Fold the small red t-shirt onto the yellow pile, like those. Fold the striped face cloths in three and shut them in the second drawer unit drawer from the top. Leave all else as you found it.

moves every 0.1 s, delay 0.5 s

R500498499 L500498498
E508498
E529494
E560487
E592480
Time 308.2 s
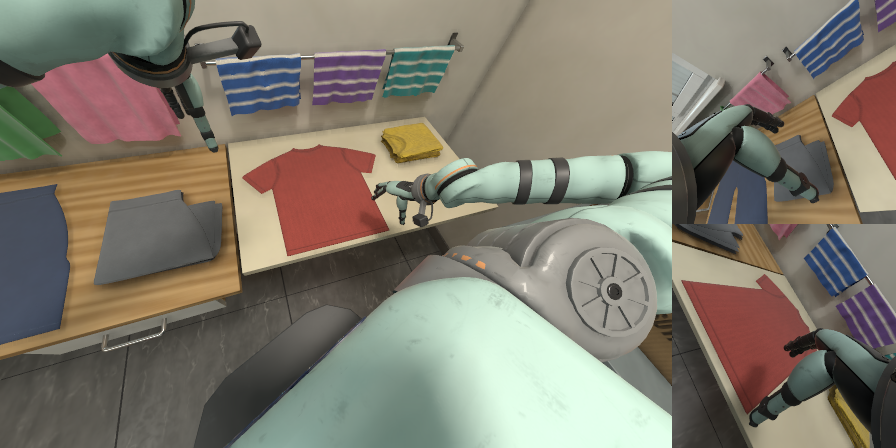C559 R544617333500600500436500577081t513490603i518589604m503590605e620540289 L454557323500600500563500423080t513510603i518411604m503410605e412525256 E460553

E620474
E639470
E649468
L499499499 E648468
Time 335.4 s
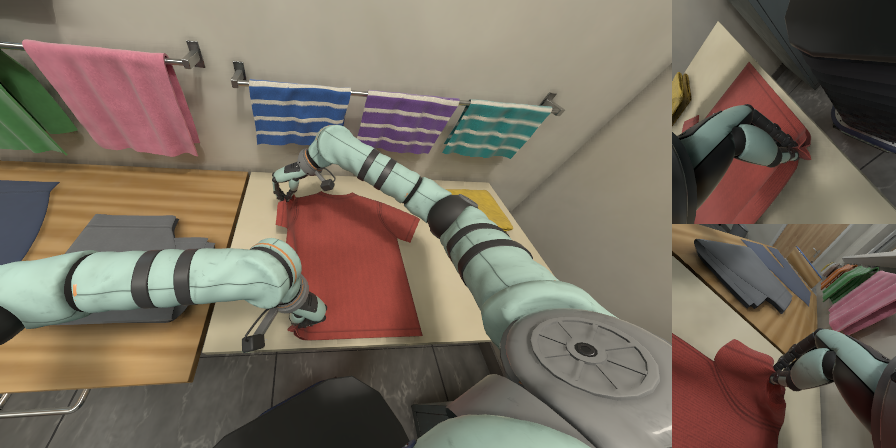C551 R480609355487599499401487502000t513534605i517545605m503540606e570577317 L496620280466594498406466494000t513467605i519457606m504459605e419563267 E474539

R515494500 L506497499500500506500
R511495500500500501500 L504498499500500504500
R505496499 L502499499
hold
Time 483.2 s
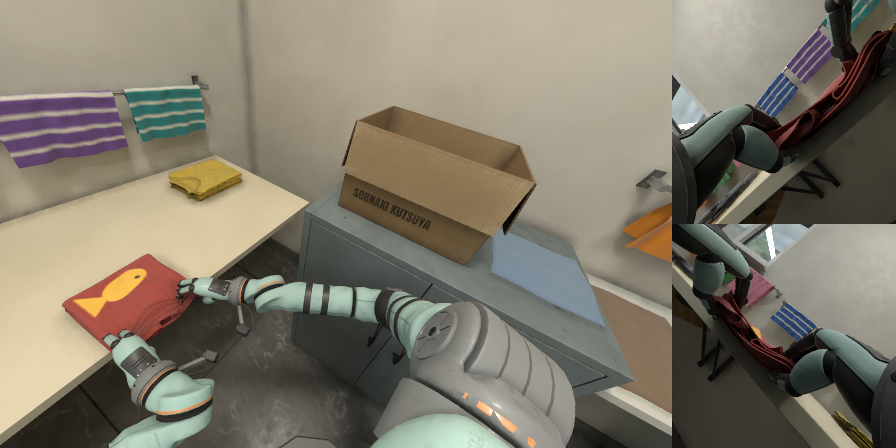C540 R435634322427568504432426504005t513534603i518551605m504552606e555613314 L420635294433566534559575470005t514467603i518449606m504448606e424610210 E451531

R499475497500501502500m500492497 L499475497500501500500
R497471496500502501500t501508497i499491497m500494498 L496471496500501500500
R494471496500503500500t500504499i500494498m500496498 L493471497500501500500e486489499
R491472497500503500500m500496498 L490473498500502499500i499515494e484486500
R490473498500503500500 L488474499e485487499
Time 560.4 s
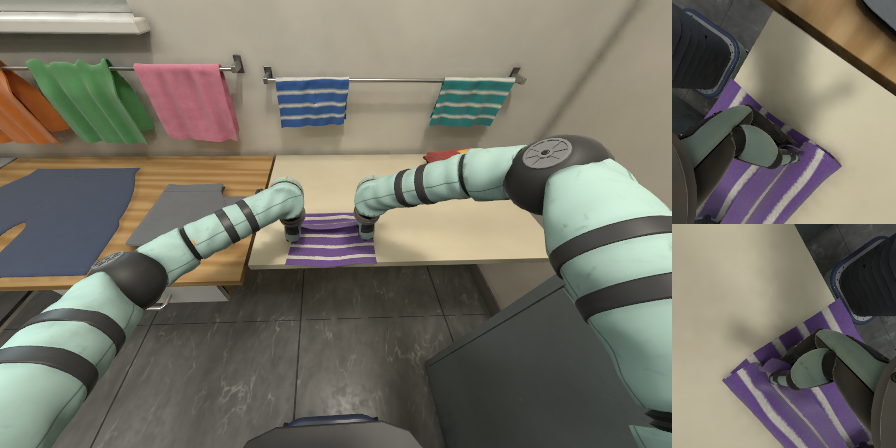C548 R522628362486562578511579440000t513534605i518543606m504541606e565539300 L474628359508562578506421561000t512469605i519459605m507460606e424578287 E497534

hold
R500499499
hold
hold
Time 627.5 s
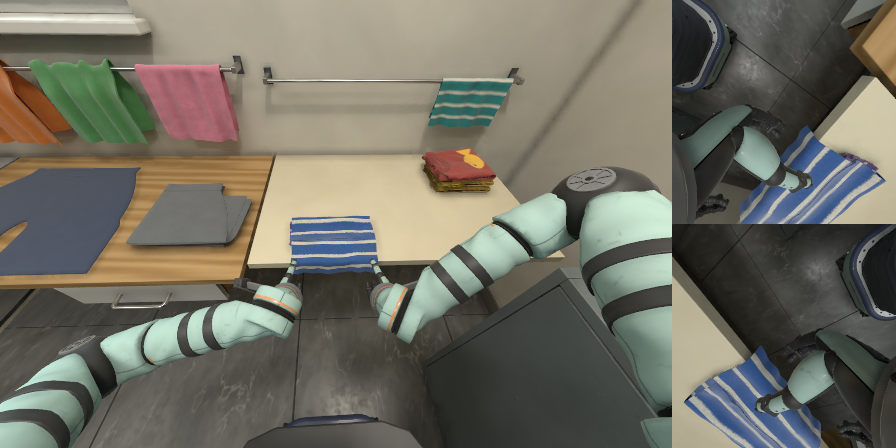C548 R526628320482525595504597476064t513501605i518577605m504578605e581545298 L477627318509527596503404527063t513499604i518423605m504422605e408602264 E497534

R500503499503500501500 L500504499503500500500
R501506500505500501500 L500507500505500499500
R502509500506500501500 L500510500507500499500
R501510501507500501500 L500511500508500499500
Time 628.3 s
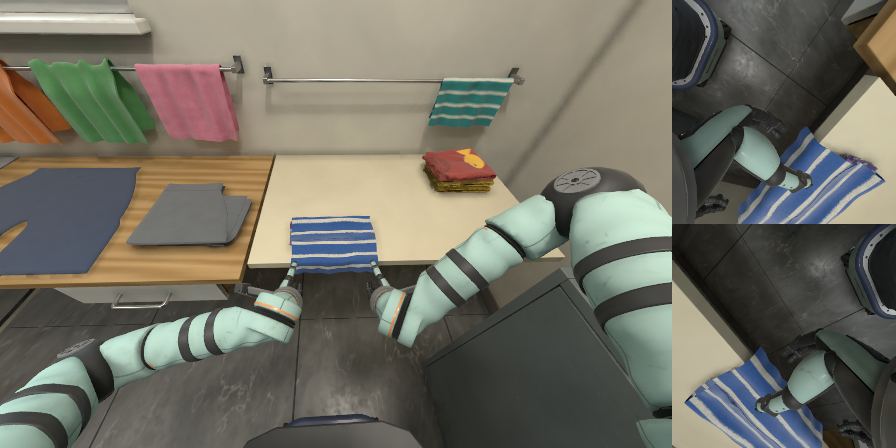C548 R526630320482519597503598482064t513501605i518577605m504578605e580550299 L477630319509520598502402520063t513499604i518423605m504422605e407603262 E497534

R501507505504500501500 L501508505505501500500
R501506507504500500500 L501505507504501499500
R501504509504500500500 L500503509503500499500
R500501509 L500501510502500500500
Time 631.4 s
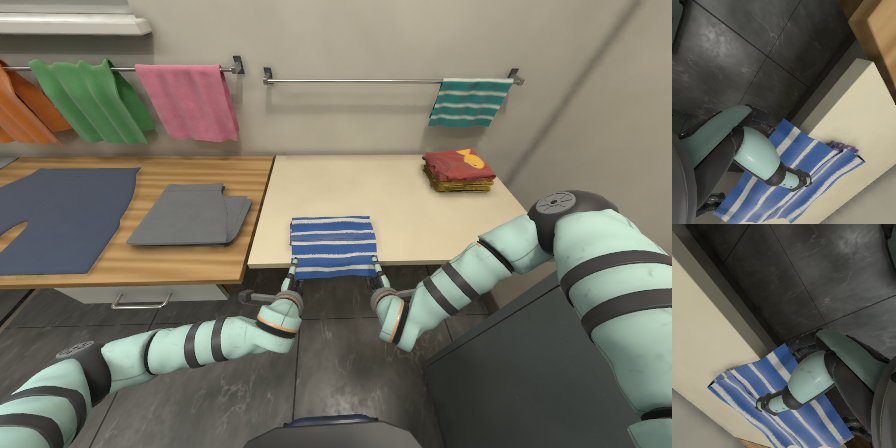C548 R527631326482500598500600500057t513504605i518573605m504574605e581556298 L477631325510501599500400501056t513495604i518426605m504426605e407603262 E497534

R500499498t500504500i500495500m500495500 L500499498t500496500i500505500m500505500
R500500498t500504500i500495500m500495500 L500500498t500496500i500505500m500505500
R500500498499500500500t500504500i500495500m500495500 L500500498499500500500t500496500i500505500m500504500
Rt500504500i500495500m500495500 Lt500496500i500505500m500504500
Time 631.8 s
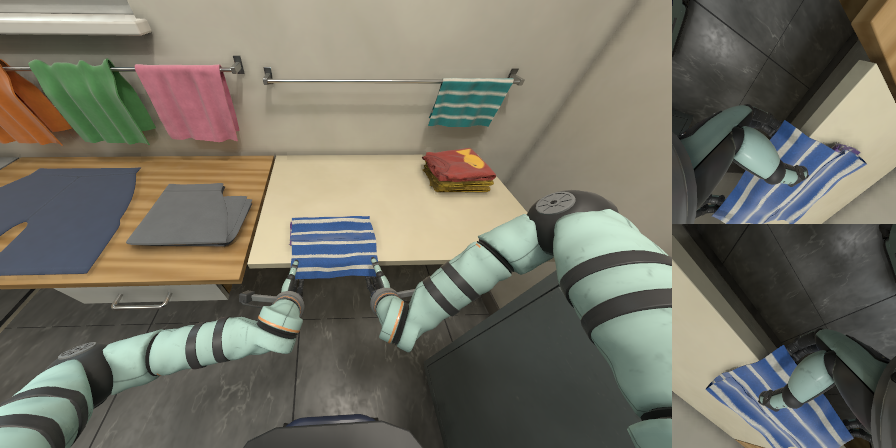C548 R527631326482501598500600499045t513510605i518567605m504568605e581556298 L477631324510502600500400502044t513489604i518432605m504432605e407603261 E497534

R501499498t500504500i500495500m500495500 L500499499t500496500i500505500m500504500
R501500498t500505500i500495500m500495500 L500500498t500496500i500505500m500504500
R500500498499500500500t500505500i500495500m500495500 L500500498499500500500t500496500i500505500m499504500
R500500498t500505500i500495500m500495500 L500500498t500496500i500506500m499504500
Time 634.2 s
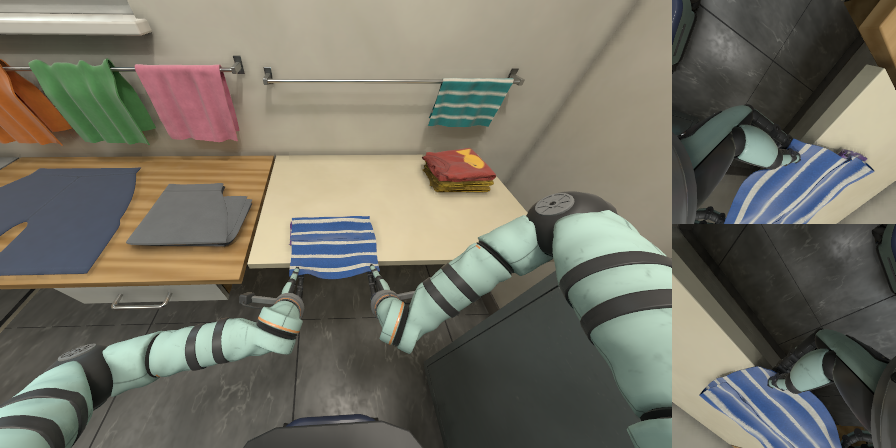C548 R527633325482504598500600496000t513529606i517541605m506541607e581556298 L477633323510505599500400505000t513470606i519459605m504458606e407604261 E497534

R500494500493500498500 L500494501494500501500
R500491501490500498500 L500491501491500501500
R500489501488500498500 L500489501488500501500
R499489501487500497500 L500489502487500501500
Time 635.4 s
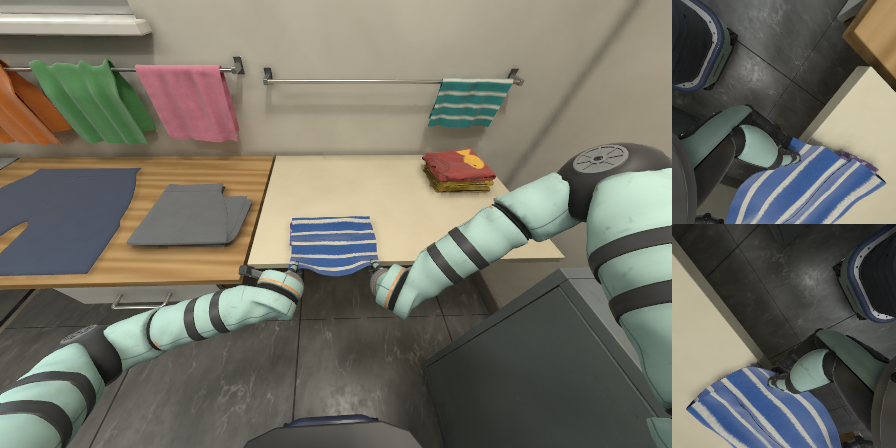C548 R527628326483536592507593465000t513529606i517541605m506541607e579535298 L477628324509536593504407535000t513470606i519459605m504459606e410598269 E497534

R499491504487500497500e501497499 L500491504487499501500
R500492504486500498500e502501500 L501492504487500501500
R500492504486500498500 L500491504487500502500
R499493504487500497500 L500492504486500502500
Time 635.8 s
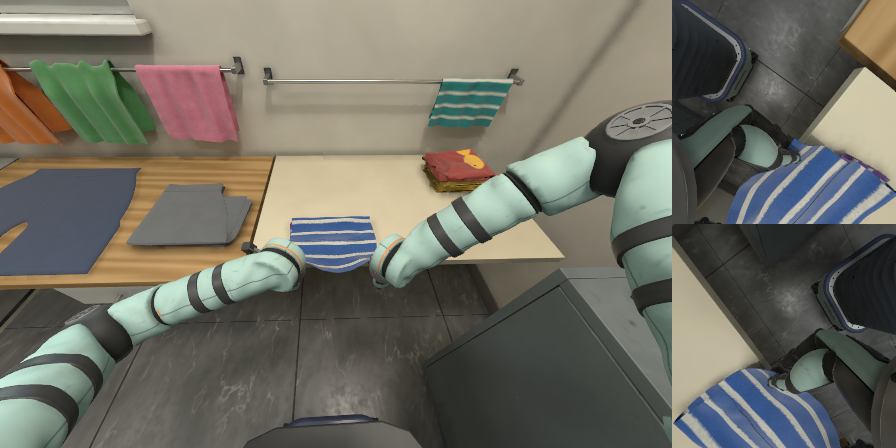C548 R527625327485554583510584447000t513529606i517541605m506541607e575525296 L477625326508554584506416553000t513471606i519460605m504459606e412592276 E497534

R499493504487500497500 L500493505486500501500
R499494504487500498500 L499493505487500501500
R500494504487500498500 L500493504488500501500
R500495503489500498500 L500494503490500501500
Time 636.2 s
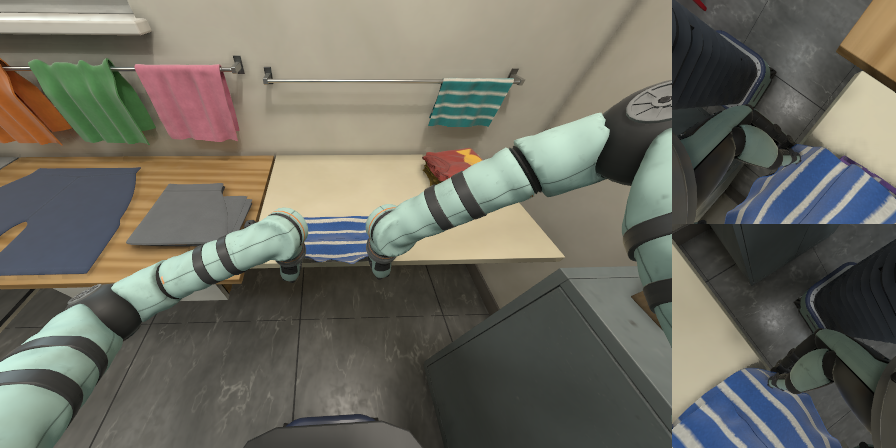C548 R527622329487571570513571430000t513529606i517541605m506541607e575524296 L477622327507570571507429570000t513471606i519460605m504459606e416585282 E497534

R500496502493500499500 L500496502493500501500
R500497500497500499500 L500497501496500500500
hold
R500498499500500500500
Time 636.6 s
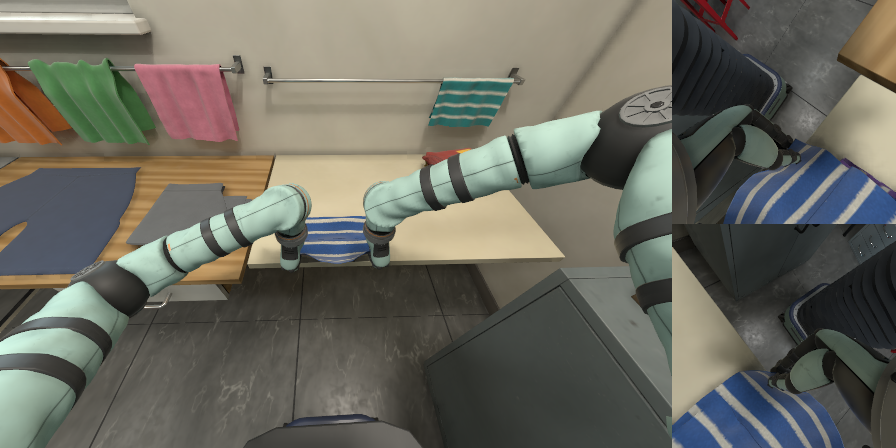C548 R526620331490584554515555418000t513530606i517541605m506541607e574527297 L477620329505583555509445583000t513471606i519460605m504460605e420578287 E497534

hold
R500499499
hold
hold
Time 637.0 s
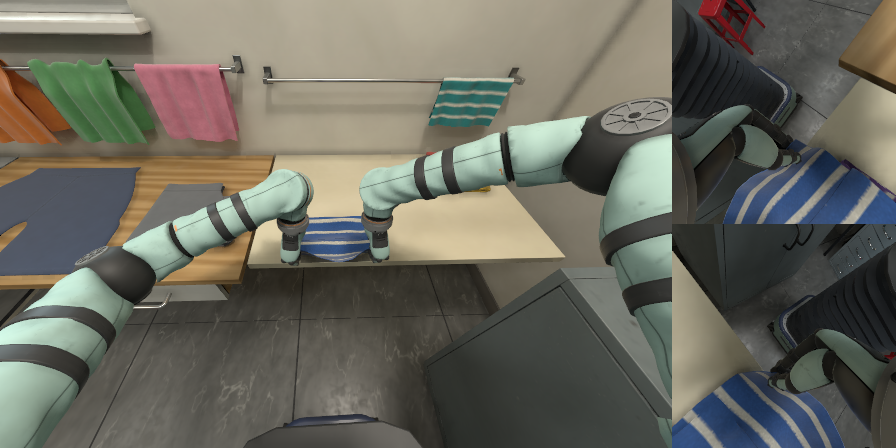C548 R526619331492588546516547413000t513530606i517541605m506541607e573528297 L477619330505588547509453588000t514471606i519460605m504460605e422575288 E497534

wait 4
B501500500
hold
B502500500
B503500500
B503500500
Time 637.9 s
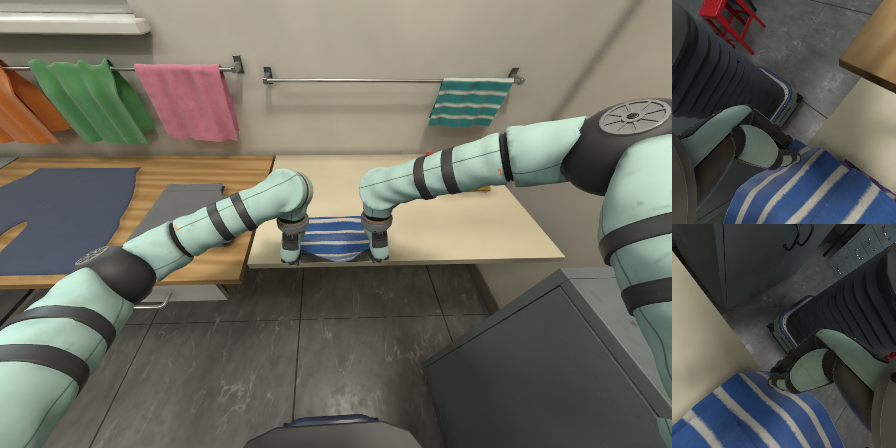C548 R526619331491589546516547413000t513530606i517541605m506541607e573529298 L477619330505588547509453588000t514471606i519460605m504460605e422575288 E497534

B502500500
B503500500
B504500500
B504500500
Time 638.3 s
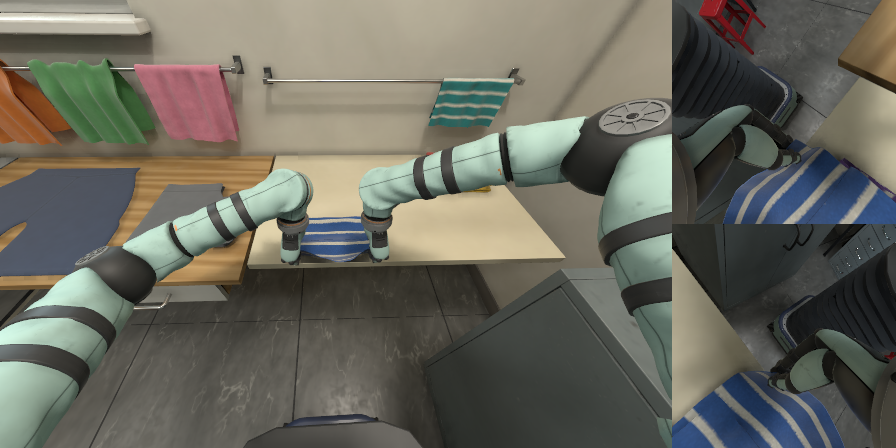C548 R526619332491588546516547413000t513530606i517541605m506541607e573529298 L477619330505588547509453588000t513471606i519460605m504460605e422576288 E497534

B504500500
B504500500
B504500500
B504500500
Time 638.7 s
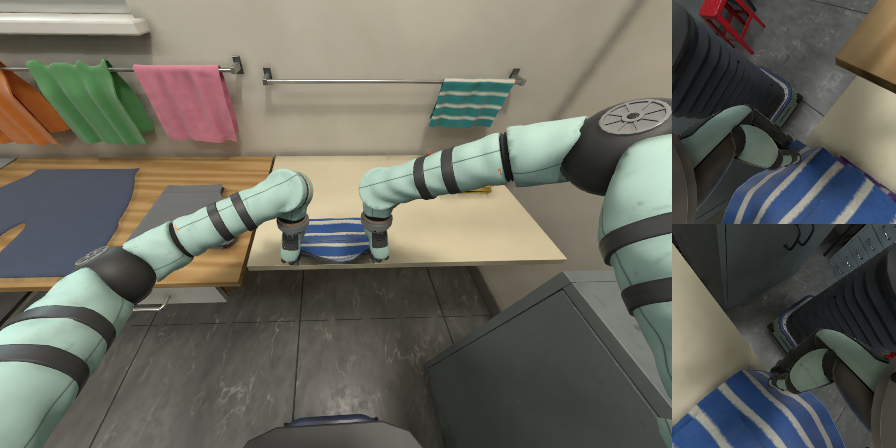C548 R526619332491588546516547413000t513530606i517541605m506541607e573529298 L477619330505588547509453588000t513471606i519460605m504460605e422576288 E497534

B505500500
B505500500
B505500500
B505500500
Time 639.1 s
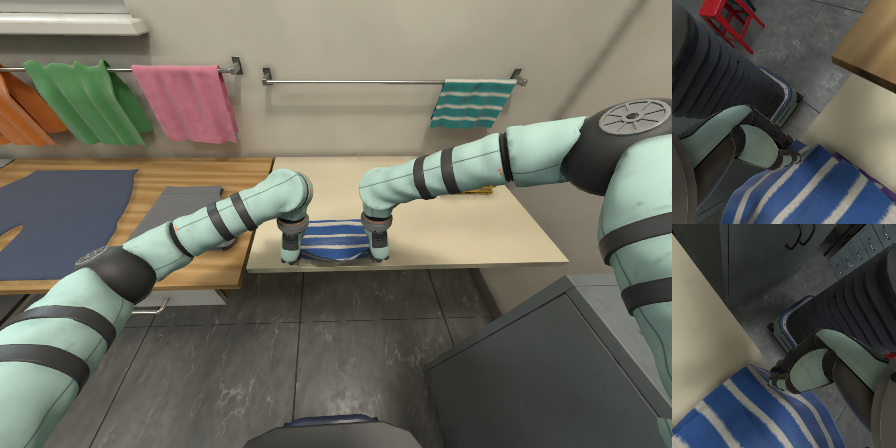C548 R526619331491589546516547413000t513530606i517541605m506541607e573529298 L477619330505588547509453588000t513471606i519460605m504460605e422575288 E497534

B505500500
B505500500
B506500500
B506500500
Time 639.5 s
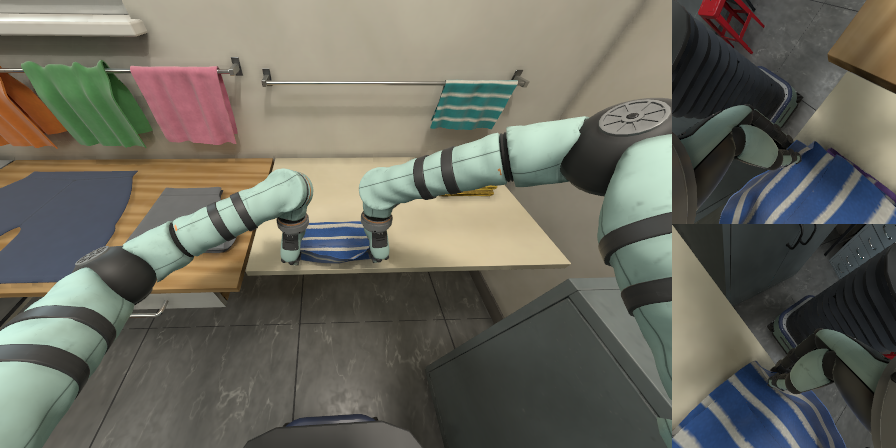C548 R526619331491589546516546413000t513530606i517541605m506541607e573529297 L477619330505588547509453588000t513471606i519460605m504460605e422575288 E497534

B505500500
B505500500
B505500500
B505500500
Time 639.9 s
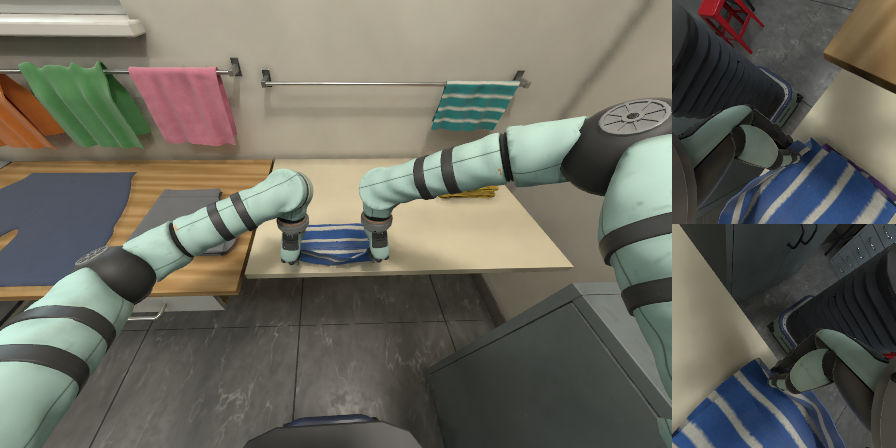C548 R526619332491588546516547413000t513530606i517541605m506541607e573529298 L477619330505588547509453588000t513471606i519460605m504460605e422576288 E497534

B505500500
B505500500
B505500500
B505500500
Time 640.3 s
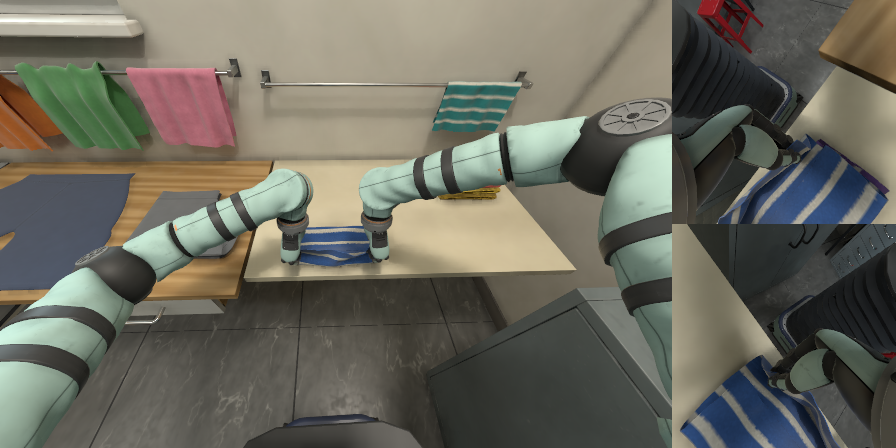C548 R526619331491588546516547413000t513530606i517541605m506541607e573529298 L477619330505588547509453588000t513471606i519460605m504460605e422575288 E497534

B504500500
B504500500
B504500500
B504500500
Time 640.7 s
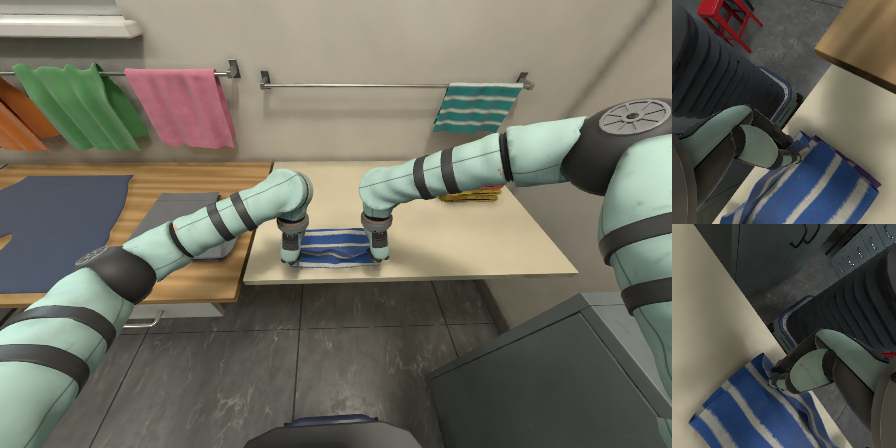C548 R526619331491589546516547413000t513530606i517541605m506541607e573529298 L477619330505588547509453588000t513471606i519460605m504460605e422575288 E497534

B503500500
B503500500
B503500500
B502500500
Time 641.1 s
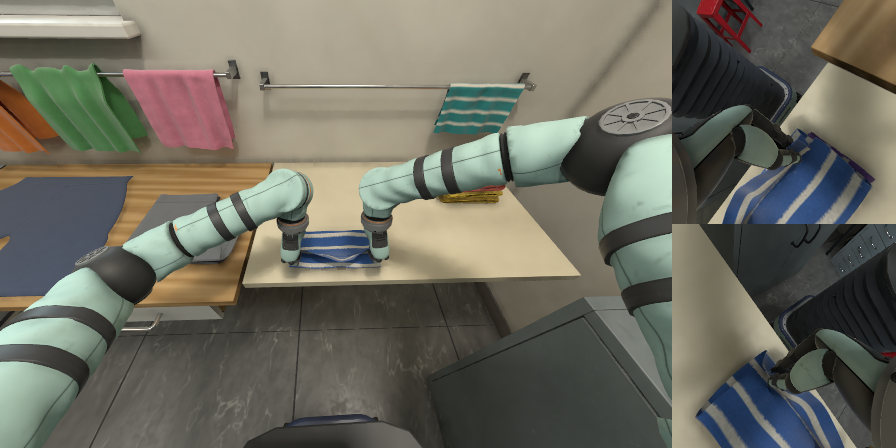C548 R526619331491588546516547413000t513530606i517541605m506541607e573529298 L477619330505588547509453588000t513471606i519460605m504460605e422575288 E497534

B502500500
hold
B501500500
hold
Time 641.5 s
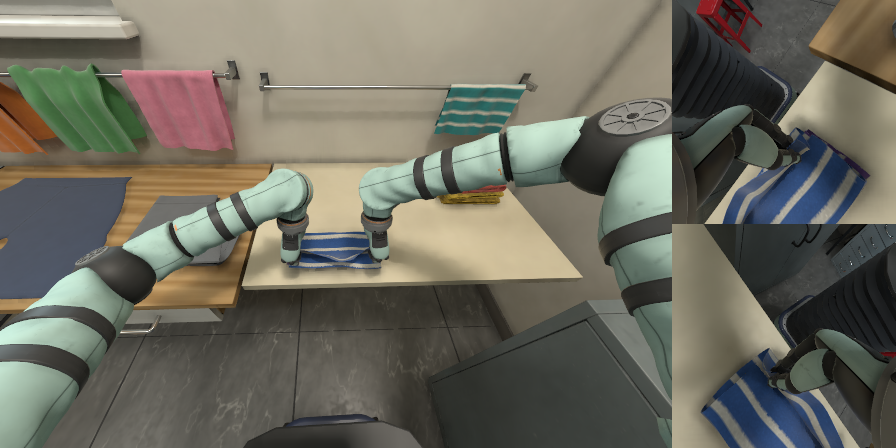C548 R526619331491588546516547413000t513530606i517541605m506541607e573529298 L477619330505588547509453588000t513471606i519460605m504460605e422575288 E497534

B501500500
hold
B506500500
B513500500
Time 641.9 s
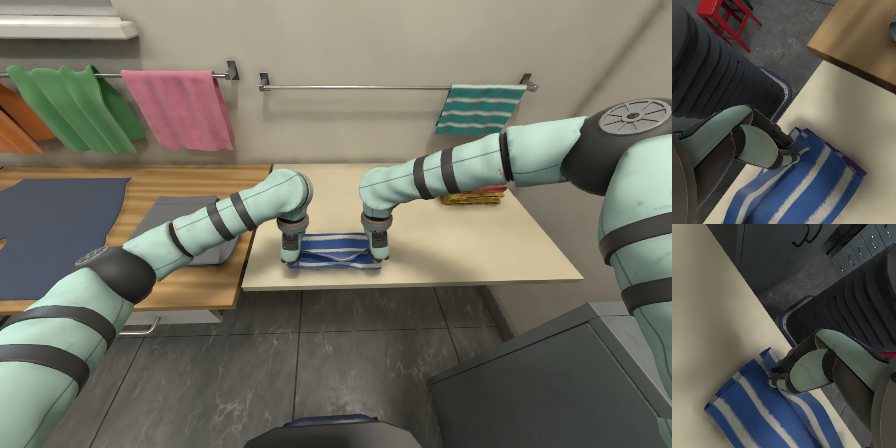C548 R526619331491589546516547413000t513530606i517541605m506541607e573529297 L477619330505588547509453588000t513471606i519460605m504460605e422575288 E497534

B516500500
B510500500
hold
hold
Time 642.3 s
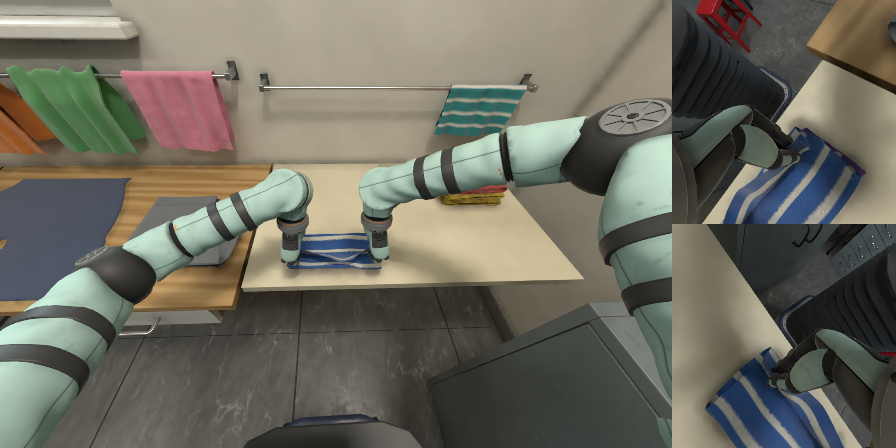C548 R526619332491588546516547413000t513530606i517541605m506541607e573529299 L477619330505588547509453588000t513471606i519460605m504460605e422576289 E497534

hold
hold
hold
hold
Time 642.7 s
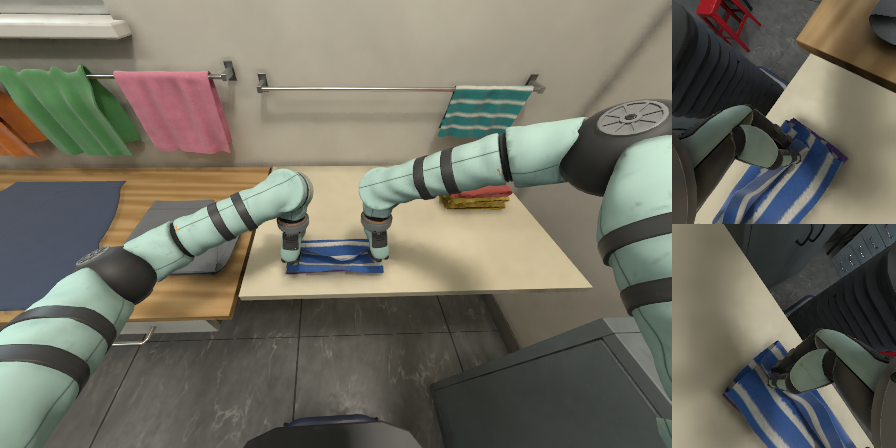C549 R526619330491589545516546413000t513530606i517541605m506541607e573528295 L477619329505589546509453588000t513471606i519460605m504460605e422575286 E497534

hold
hold
hold
hold
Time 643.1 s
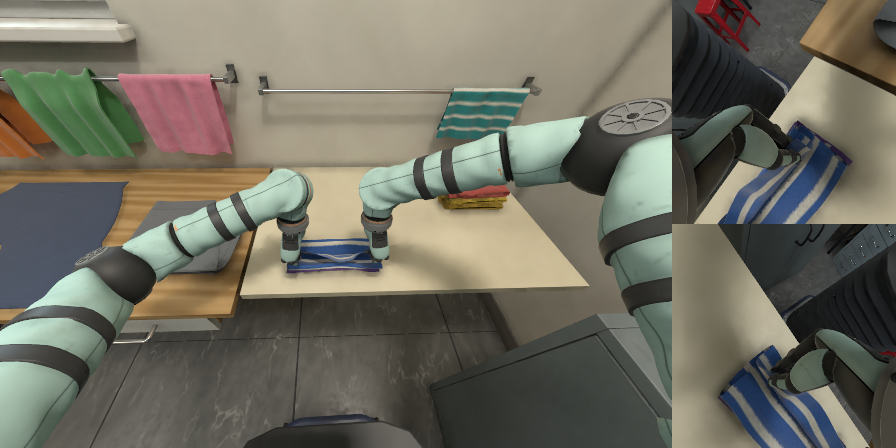C548 R526619332491589546516547413000t513530606i517541605m506541607e573529298 L477619330505588547509453588000t513471606i519460605m504460605e422576288 E497534

hold
hold
R500498501498500500500 L500498500498500500500
R499498502496500499500 L499498502496500500500
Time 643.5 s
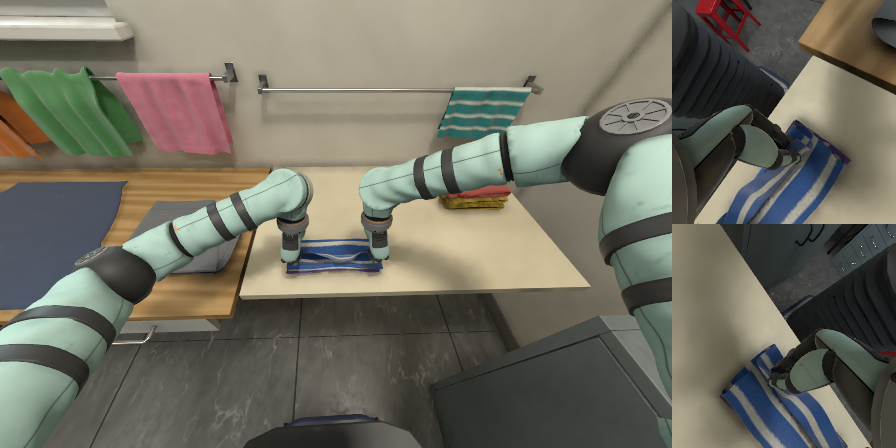C548 R526619331491588546516547413000t513530606i517541605m506541607e573529298 L477619330505588547509453588000t513471606i519460605m504460605e422575288 E497534

R499500504493500499500 L499499504493500501500
R499500506491500498500 L498500506491500501500
R499501507491500498500e489522506 L499501506490500501500
R498502507491500498500e491526505 L499501506491500501500
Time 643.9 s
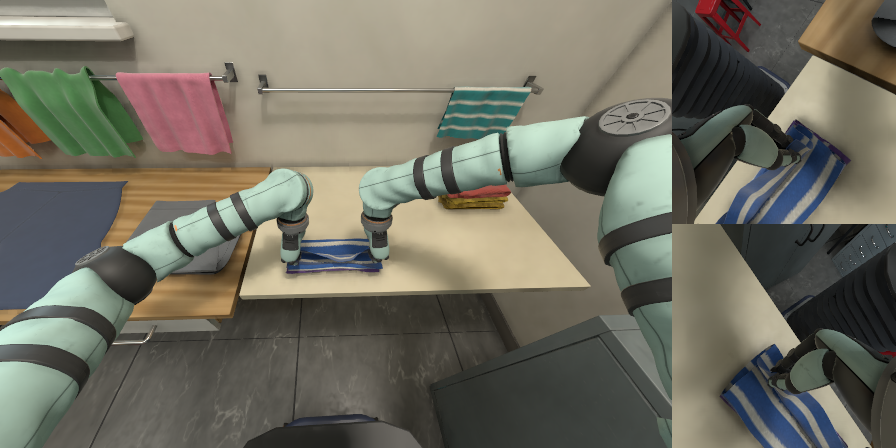C548 R526619332491589545516545412000t513530606i517541605m506541607e573529298 L477619330505589546509454588000t513471606i519460605m504460605e422575288 E497534

R499503506491500498500e489527504 L500501506491500501500
R499503505491500498500e486526503 L500502506490500501500
R500504506491500498500e483527502 L500504506491500501500
R500506506491500498500e479528501 L499506505491500501500
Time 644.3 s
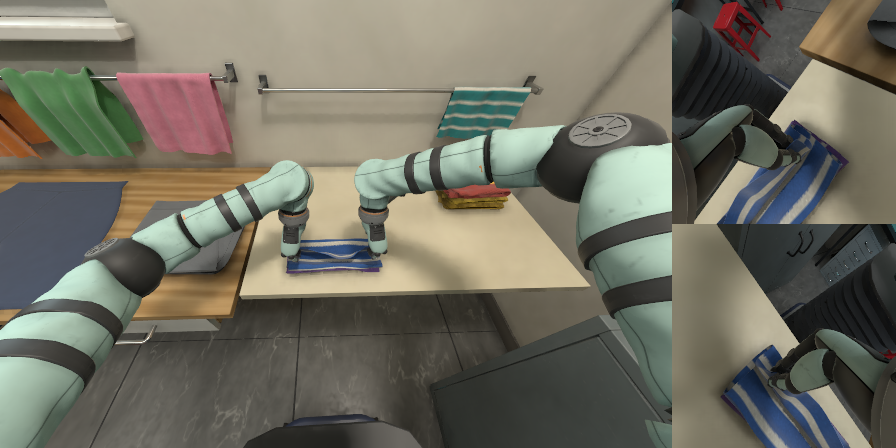C548 R526620334494594535517535408000t513530606i517541605m506541607e570532299 L476620332504593536509464593000t513471606i519460605m504460605e425573290 E497534

R500505504493501498500e480524500 L499504504493500501500
R500504502496500499500e484518499 L500503502496500501500
R500501500498500499500e490511499 L500500499498500500500
R500499498e494506500
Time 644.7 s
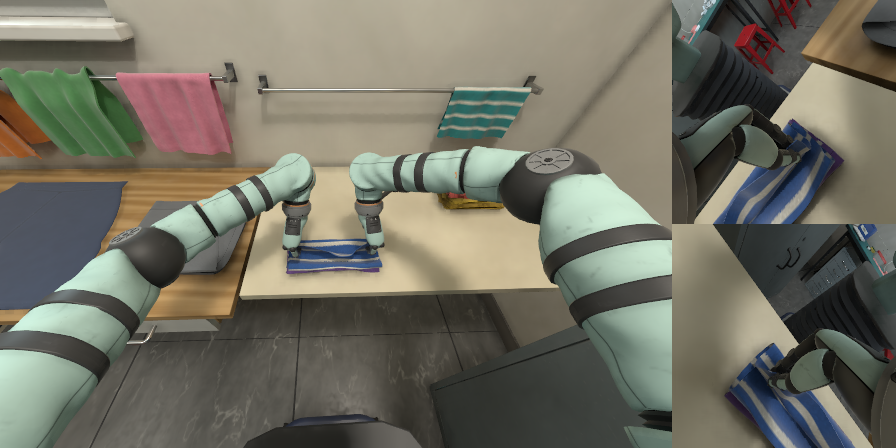C548 R526622337496598519518519403000t513530606i517541605m506541607e564546301 L476622335502598519510481598000t513471606i519460605m504461605e436570293 E497534

hold
hold
hold
hold
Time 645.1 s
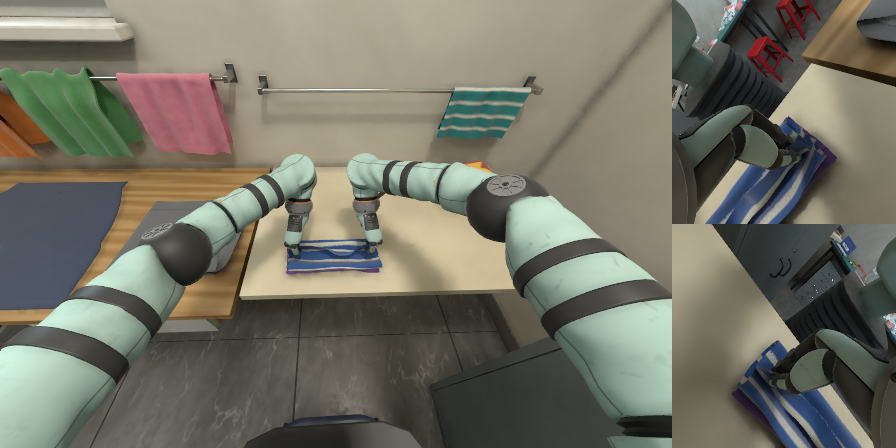C548 R526624338498599510518510402000t513530606i517541605m506541607e558553301 L476624336501599510510490599000t513471606i519460605m504461605e444569293 E497534

hold
L500498497
hold
hold
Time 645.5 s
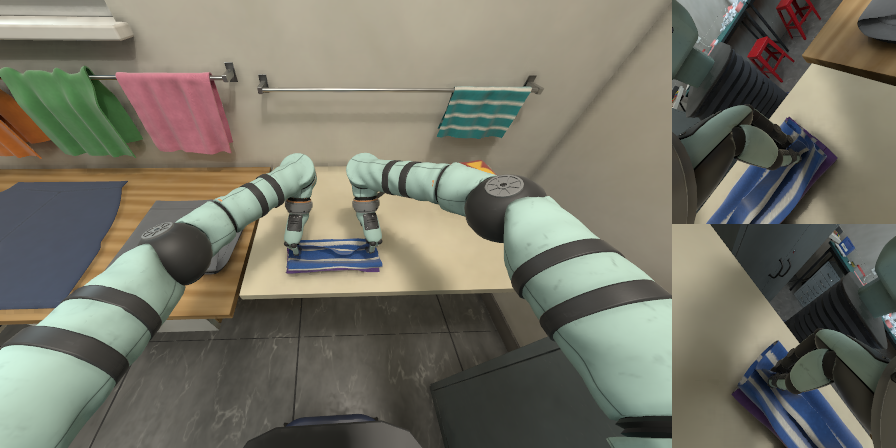C548 R526624338499599510518510402000t513530606i517541605m506541607e558552301 L476624336501599511510489599000t513471606i519460605m504461605e444568293 E497534

hold
hold
hold
hold
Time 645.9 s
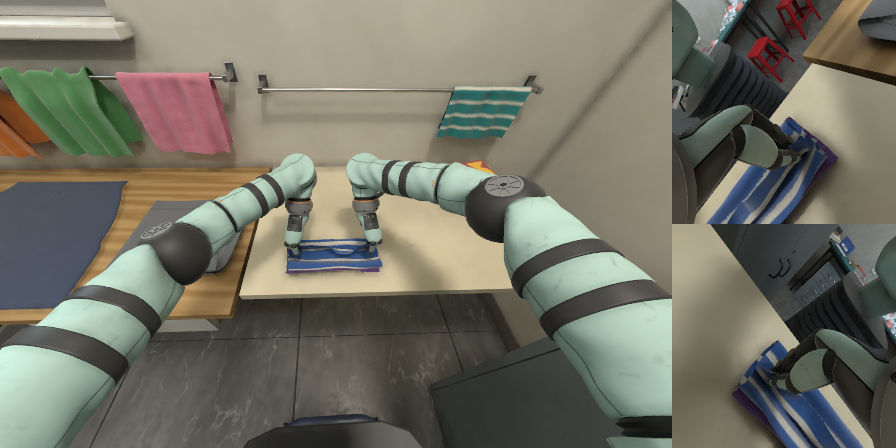C548 R526624338499599510518510402000t513530606i517541605m506541607e558552301 L476624336501599511510489599000t513471606i519460605m504461605e444569293 E497534

hold
R501498498499500500500 L498498497499500500500
R503498497498500500500 L497498496498500501500
R503498496498500500500 L496498496498500501500
R503498496498500500500 L497498497498500500500
L498498497
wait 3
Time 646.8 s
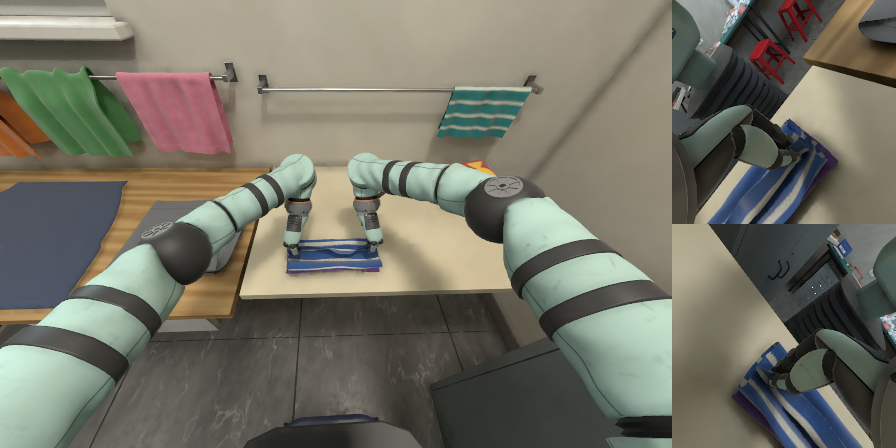C548 R526624338498600508518508402000t513530606i517541605m506541607e559553301 L475624336500600508510492599000t513471606i519460605m504461605e444568293 E497534

hold
hold
R500498499501499500500t502523491i499487494m498492495e497507499 L500498499t502476491i497513494m500504498
R500498501t501512495i500498499m498501498e497509499 L500497500501500500500t501487495i499501499m500495500
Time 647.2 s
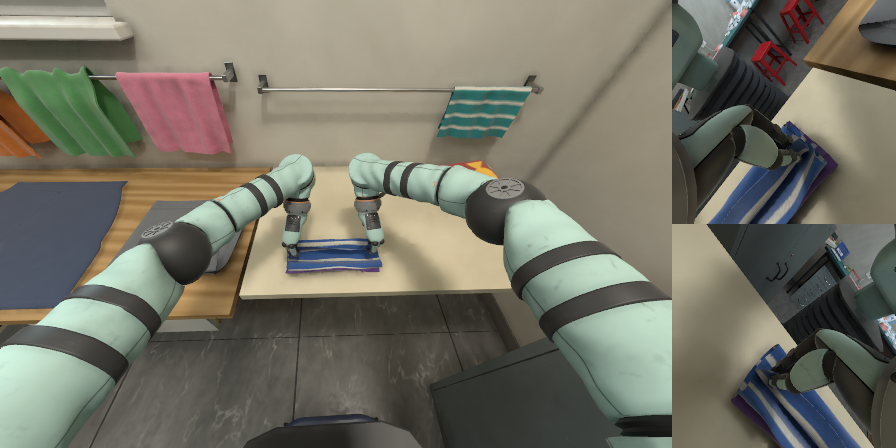C548 R527624337498600507518507402000t513530606i517541605m506541607e559554301 L475624335501600507510493599000t513471606i519460605m504461605e444568293 E497534

R500498501501500500500t501494499i501514501m498513500e497507499 L499497501t500505499i500484502m500484501
R500499501502500500500t501483499i501523500m500523499e497506499 L499498501502500500500t500515499i500478501m500475501
R500498502t501480500i500523499m500521499e496506498 L499497501t500518499i500475499m500480500
R500498501502500500500t500487500i500514499e497506499 L499497500502500500500t499513500i499485498
R500498500t500495500i500505500e498506499 L500498500
R500498501501500501500e497506499 L499498501501500500500t500501500
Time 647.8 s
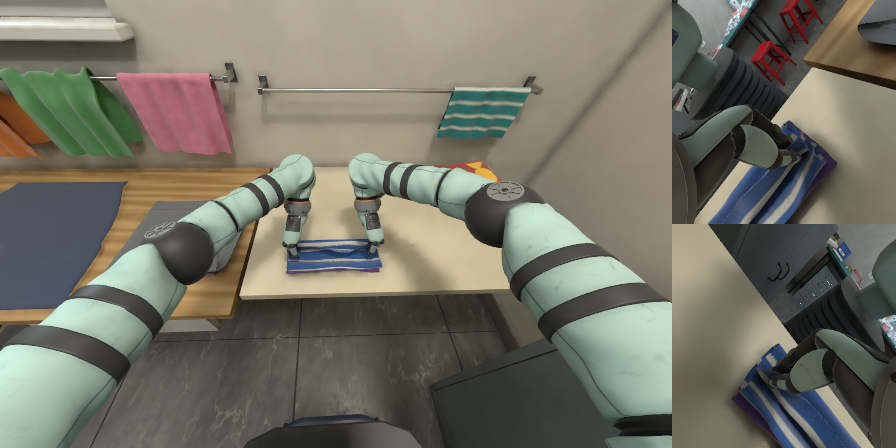C548 R527624338498600508518508402000t512530605i517543606m503543606e559555301 L475624336501600508510492599000t513471605i518459605m504457605e445568293 E497534

R500498502502500501500e496506499 L499497501502500500500
R500498501502500500500e496505499 L500497501
R500498500502500500500e496505500 L500497500502500500500
R500498501e496506500 L500498500
